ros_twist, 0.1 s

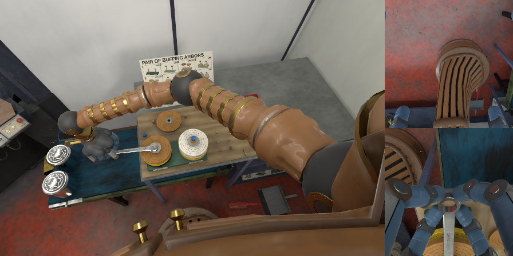R 537 251 158, 0 -9 -100, 59 -81 8, 24, tips 0 -20 177, 20 0 177, 2 23 178, -23 -1 178. L -32 669 359, 0 0 -100, 82 58 0, 195, tips 0 110 179, 110 0 179, 0 -110 179, -110 0 179. Base. Head -17 60. Camera 100 -12 988, 47 -15 -87, -29 -96 0

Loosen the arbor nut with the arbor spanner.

right_twist: {linear: {x: -0.202, y: -0.006, z: 0.001}, angular: {x: 0.02, y: 0.03, z: 1.00}}
right_gripper: {position: 0.008}
right_thumb: {thumb_x: 0.000, thumb_y: 0.000, thumb_z: 0.000}
right_index: {index_x: 0.000, index_y: 0.000, index_z: 0.000}
right_middle: {middle_x: 0.000, middle_y: 0.000, middle_z: 0.000}
right_ring: {ring_x: 0.000, ring_y: 0.000, ring_z: 0.000}
left_twist: {linear: {x: 0.000, y: 0.000, z: 0.000}, angular: {x: 0.00, y: 0.00, z: 0.00}}
left_gripper: {position: 0.195}
left_thumb: {thumb_x: 0.000, thumb_y: 0.000, thumb_z: 0.000}
left_index: {index_x: 0.000, index_y: 0.000, index_z: 0.000}
left_middle: {middle_x: 0.000, middle_y: 0.000, middle_z: 0.000}
left_ring: {ring_x: 0.000, ring_y: 0.000, ring_z: 0.000}
cmd_vel: {linear: {x: 0.000, y: 0.000}, angular: {z: 0.00}}
head: {pan: 0.00, tilt: 0.00}
